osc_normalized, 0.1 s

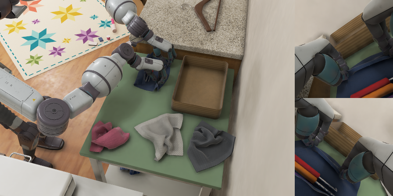R 817 155 26, 26 5 -96, 95 17 26, 0, tips 19 47 154, 26 63 155, 5 60 155. L 833 294 25, 26 -2 -97, -97 3 -26, 0, tips 23 -51 151, 31 -69 154, 7 -64 152. Camera 1004 -855 1079, -16 63 -76, 97 23 -1

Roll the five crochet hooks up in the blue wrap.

[0.003, -0.003, -0.001, -0.016, 0.047, 0.000, 1.00, 0.000, 0.000, 0.000, 0.000, 0.000, 0.000, 0.000, 0.000, 0.000, -0.004, 0.000, -0.001, 0.000, 0.057, 0.000, 1.00, 0.000, 0.000, 0.000, 0.000, 0.000, 0.000, 0.000, 0.000, 0.000]
